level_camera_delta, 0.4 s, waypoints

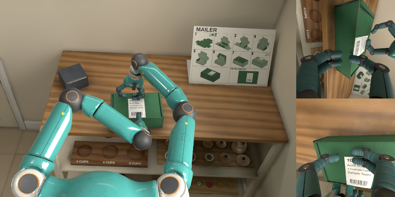R -40 1149 1048, -19 98 0, 98 19 7, 26, tips 0 -22 129, 12 21 131, -12 22 131. L 8 1154 893, -7 61 79, -5 -79 61, 13, tips 0 16 130, 12 -14 130, -12 -15 131. Base. Camera 1234, 3 74 67, 100 -4 0

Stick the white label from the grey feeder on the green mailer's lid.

R501509496499500501505t500501500i500506504m500504503 L499544513492500499496t500498499i500503500m500503499 B500500500
